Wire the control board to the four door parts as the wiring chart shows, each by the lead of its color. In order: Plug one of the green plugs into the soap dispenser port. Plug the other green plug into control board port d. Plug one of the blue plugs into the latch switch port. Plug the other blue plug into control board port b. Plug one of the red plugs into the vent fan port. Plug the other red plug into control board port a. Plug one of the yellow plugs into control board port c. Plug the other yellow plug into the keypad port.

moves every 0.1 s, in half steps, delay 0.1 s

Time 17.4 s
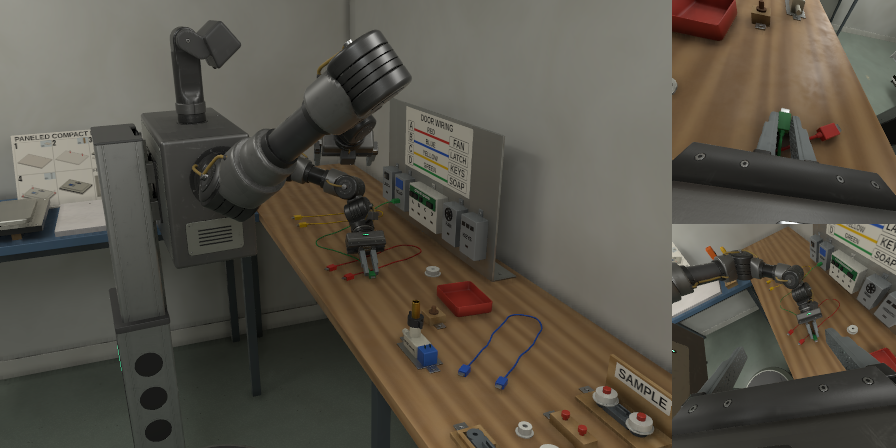C520 R502591601491561579600505508110e512527487 L522684644513558419401500484017e455621716

L501454503500498500500
L508444506500486500500
L510452507500472500500
L514456513498464499500
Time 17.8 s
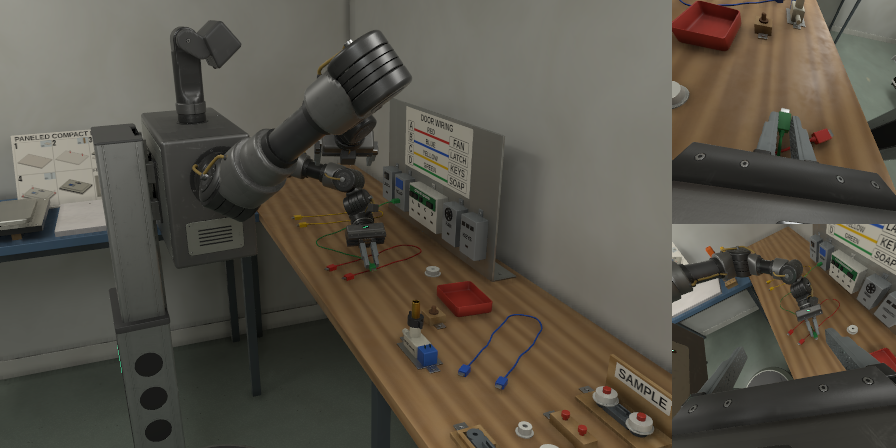C520 R502591601491561579600505508110e512527487 L522677644516558420402500480017e453618719

L516456518498460499500
L521460522498460499500
L524462526500460500500
L527468529500462500500
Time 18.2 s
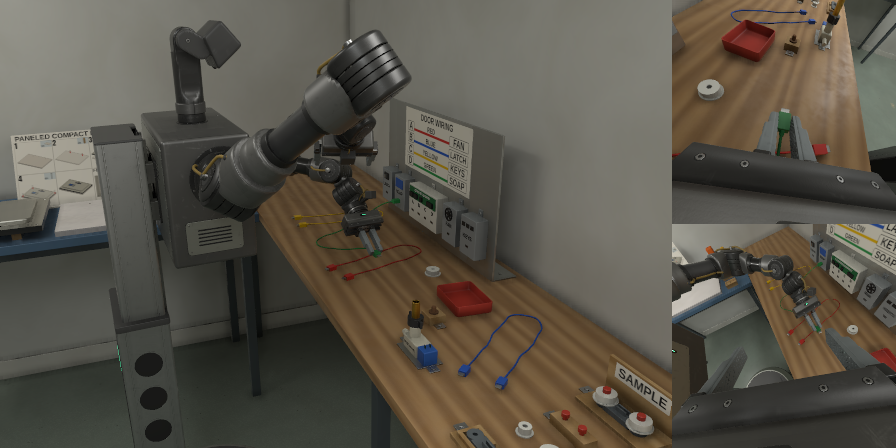C520 R502591601491561579600505508110e512527487 L526668648537557427411500455017e444619725

L529472533500462500500
L530478535500462500500
L531478540500460500500
L530484541501460498500
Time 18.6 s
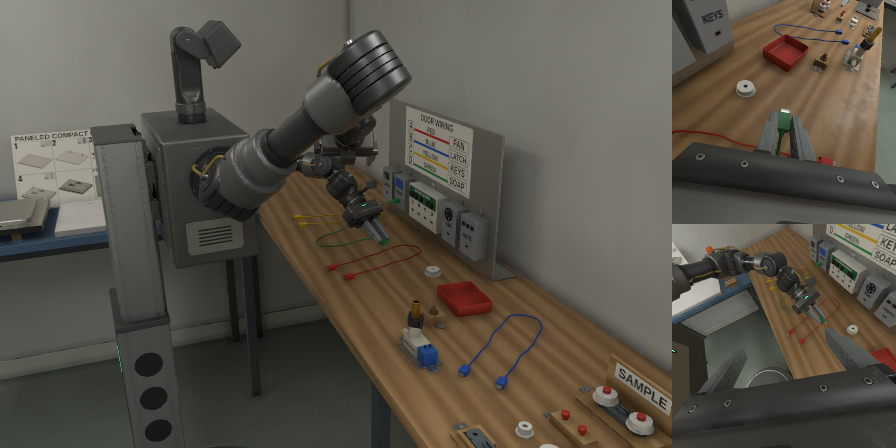C520 R502591601491561579600505508110e512527487 L531662654555558439426500433017e439619727

L531486540501462498500
L532492542500462500500
L532494542500462500500
L532498542500462500500
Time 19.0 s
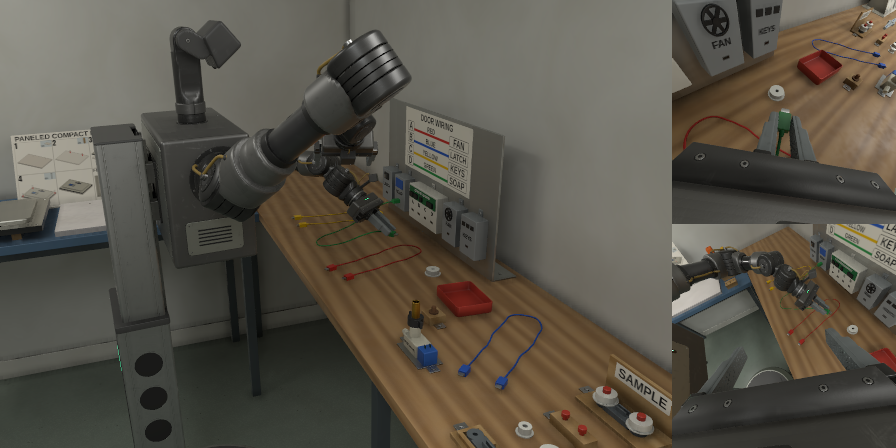C520 R502591601491561579600505508110e512527487 L538659663569557456447500415017e437620728

L531498544500460500500
L531500544500460500500
L529502543500460500500
L527504543500462500500
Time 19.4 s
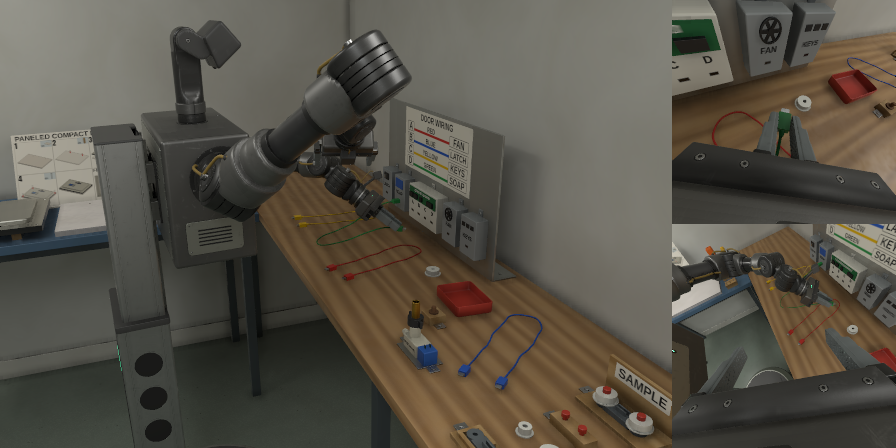C520 R502591601491561579600505508110e512527487 L544659672578557477472499404017e439622726

L528504545500460500500
L528504545503460499500
L526504544503460499500
L528506541500462500500
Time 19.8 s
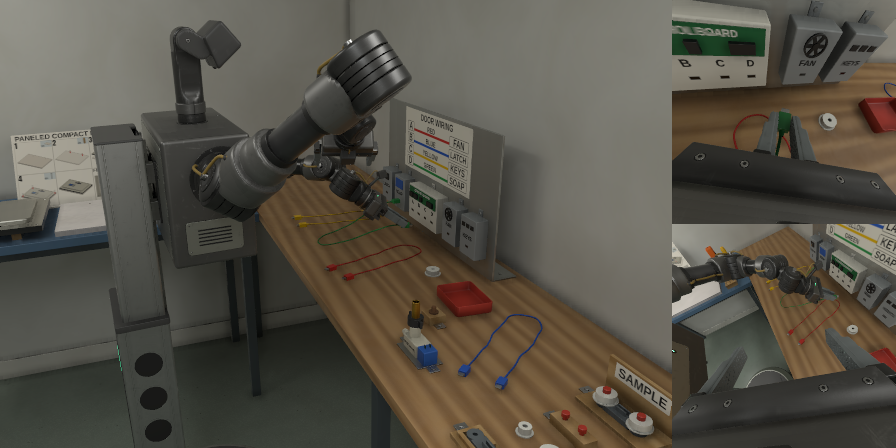C520 R502591601491561579600505508110e512527487 L550660681582557499499500400017e442624723

L531508540500462500500
L535510535500464500500
L536512531502468501500
L539514526502480501500
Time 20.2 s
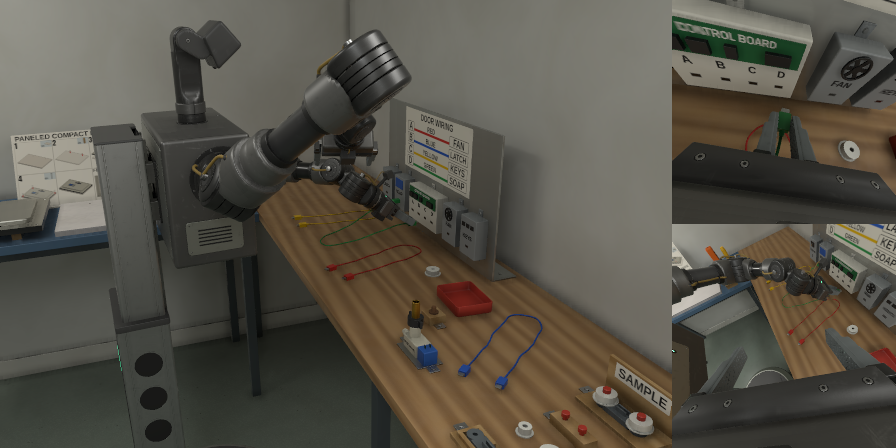C520 R502591601491561579600505508110e512527487 L556662689579557520525499403017e448626718

L538512519
L524506510
L509502504
hold
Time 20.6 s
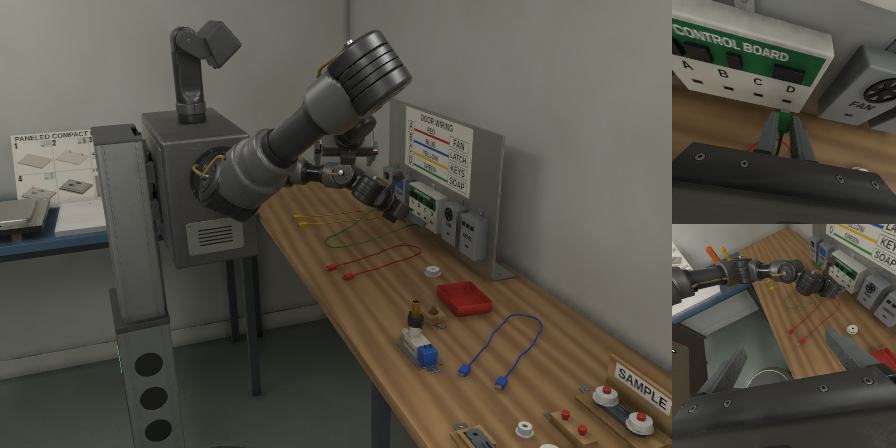C520 R502591601491561579600505508110e512527487 L563664693577558528533500406017e454626714

hold
hold
L508500501
L517500505
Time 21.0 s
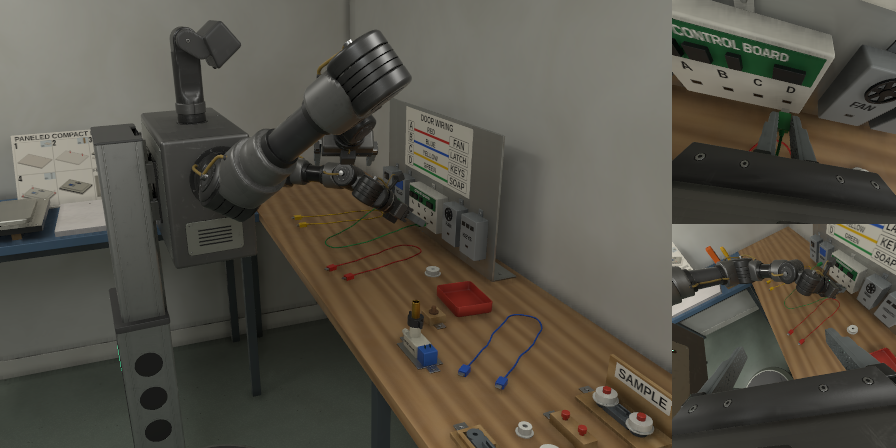C520 R502591601491561579600505508110e512527487 L563664693577557527533500406017e454626714

L521498507
L518500508
L517500505
L517502505
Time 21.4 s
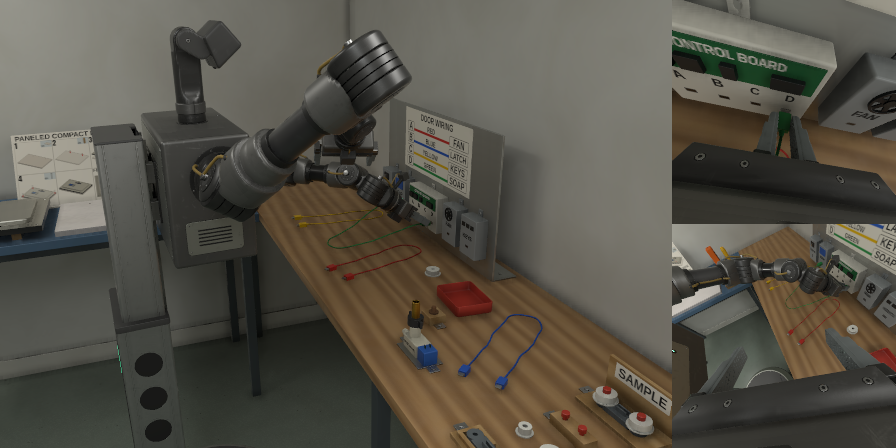C520 R502591601491561579600505508110e512527487 L567664695577558527533500406017e456625713

L523504508
L525504509
hold
L513504506
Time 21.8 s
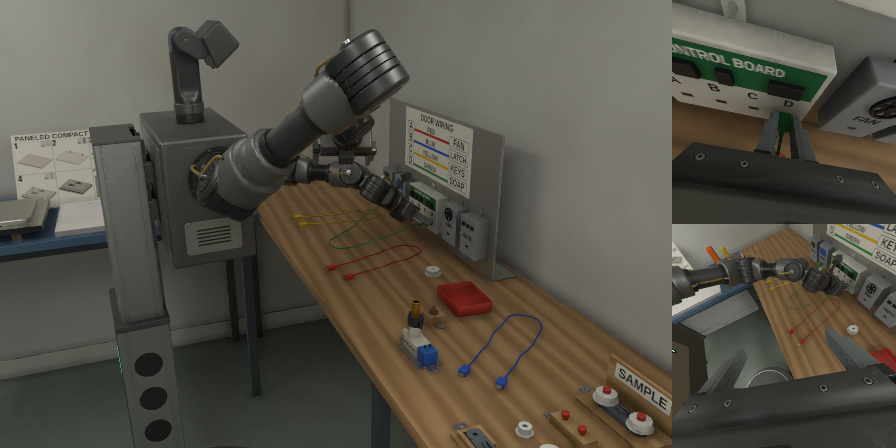C520 R501590601491561579600504508110e512527487 L568664695577558527533501406017e458624711

L505502504499500497500
L497500501
L496498500
hold
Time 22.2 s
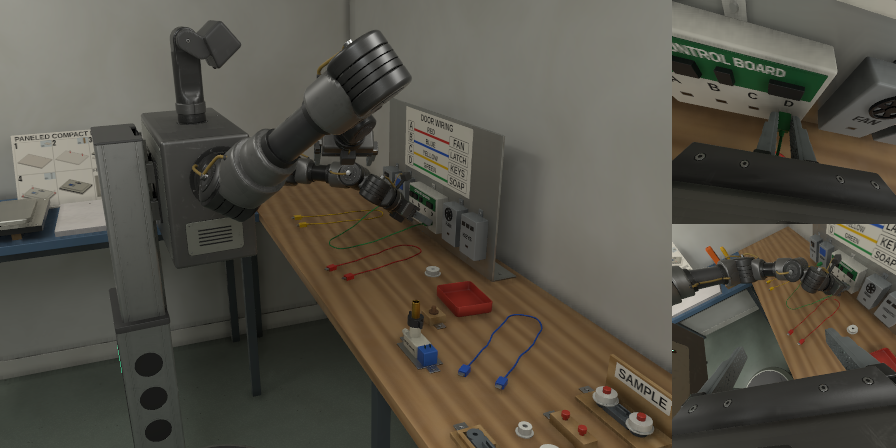C520 R502591601491561579600505508110e512527487 L568664695577557527533500406017e457624712

hold
L498498499500500500517
hold
hold
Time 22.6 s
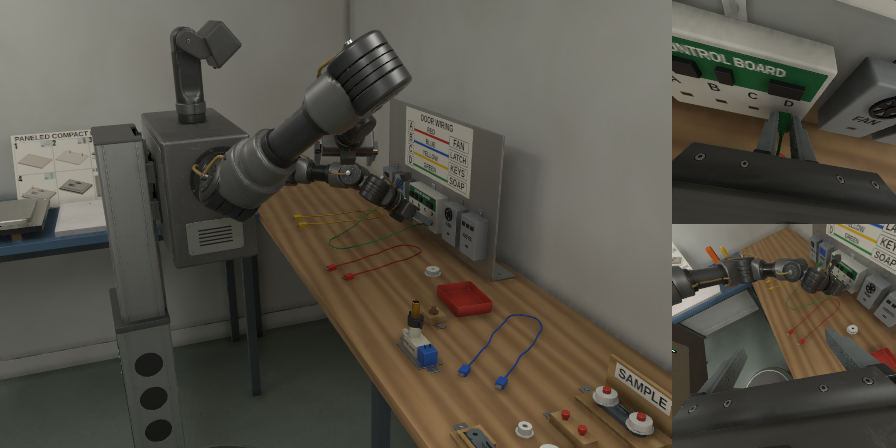C520 R502591601491561579600505508110e512527487 L568664695577557527533500406018e457624712

hold
L498496499
L488482497
L475462491500502500508
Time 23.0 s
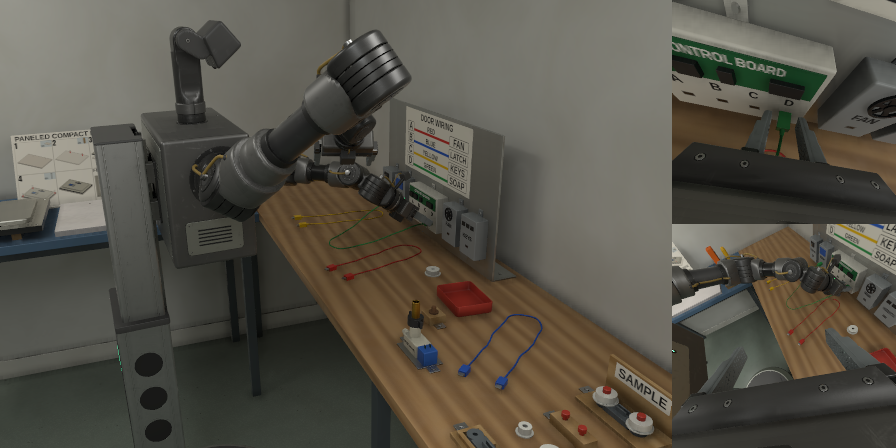C520 R502591601491561579600505508110e512527487 L568663695577557527533500406034e457624712

L456442481500512500500
L442434472500524500500
L427444463500532500500
L423462457499532502500
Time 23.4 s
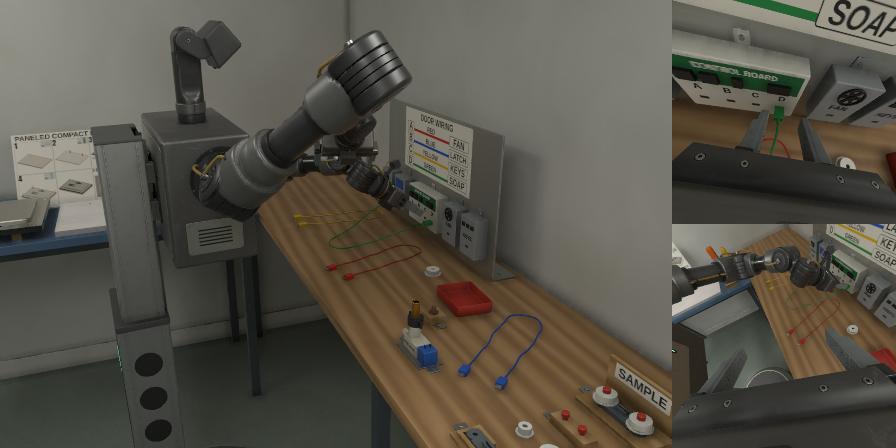C520 R502591601491561579600505508110e512527487 L558652691580557519523500403042e452623717

L434480462499526502500
L453488473499520502500
L476496485
hold
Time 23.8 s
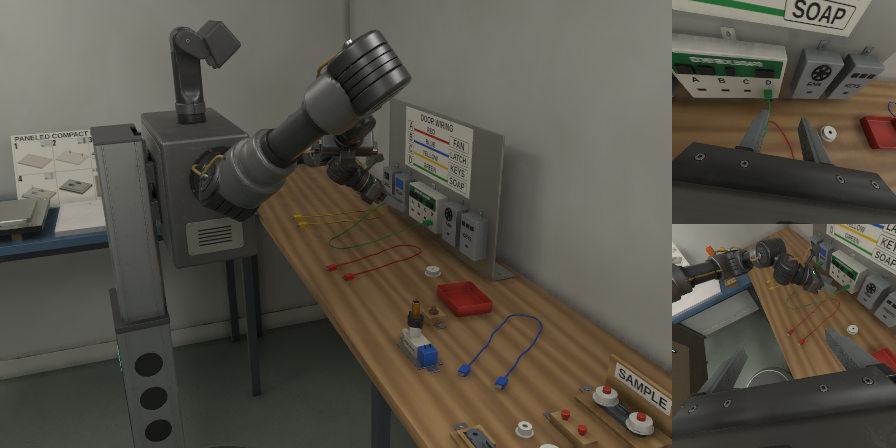C520 R502591601491561579600505508110e512527487 L547648684582557505507500400042e444621724

L499502497
hold
hold
B500500498
B501500493
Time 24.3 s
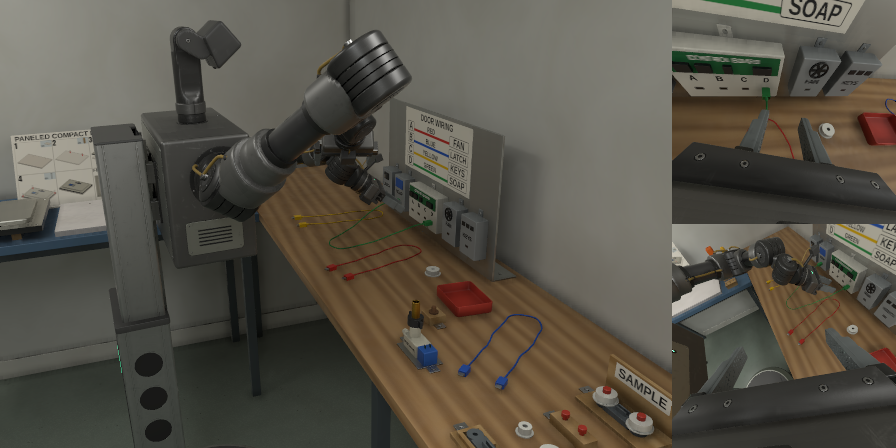C520 R502591601491561579600505508110e512527487 L546648683581558505506500400042e443621724

B501500485
B502500477
Re478472510 B503500469
Re475466513 B503500462
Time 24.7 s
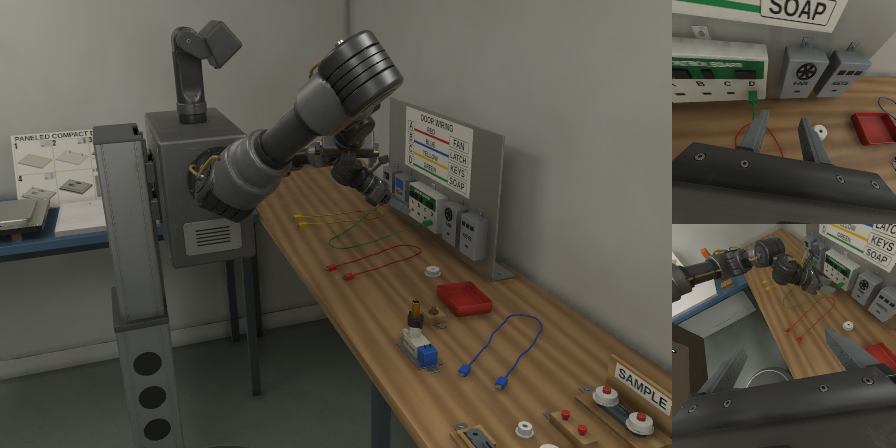C520 R503591597495561579600505503110e508527483 L552648677582558501501500400042e449621723

Re477470512 L501498498 B504500455
Re484478511 L501498498 B504500449
Re479468519 B505500442
R502500496e477466523 B505500437
